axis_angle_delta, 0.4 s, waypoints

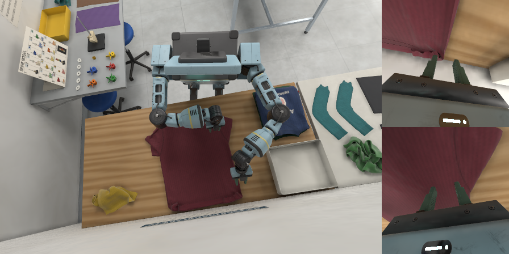R 392 66 82, 12 1 -99, -22 98 -2, 44. L 710 221 79, 51 10 -85, -20 98 0, 38. Base. Camera 776 35 1270, -32 -10 -94, -5 100 -9

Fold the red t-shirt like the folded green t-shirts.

right position: -7.6 10.6 -4.5; rotation: -0.14 0.99 -0.03 5.8
left position: 2.5 -1.1 -3.8; rotation: -0.31 -0.85 -0.43 0.1
